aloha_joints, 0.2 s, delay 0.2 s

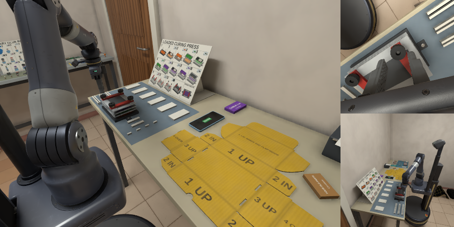R joints -60 30 81 0 69 -102, 291 400 117, 1 0 -100, 30 96 0, 37. Torso joints 456. Base. Camera 94 -477 445, 48 71 -51, 80 -59 -7
[-1.050, 0.529, 1.409, -0.007, 1.203, -1.788, 0.33, 0.456, 0.000, 0.000, 0.000]

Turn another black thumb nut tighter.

[-1.059, 0.568, 1.441, -0.007, 1.128, -2.703, 0.33, 0.456, 0.000, 0.000, 0.000]
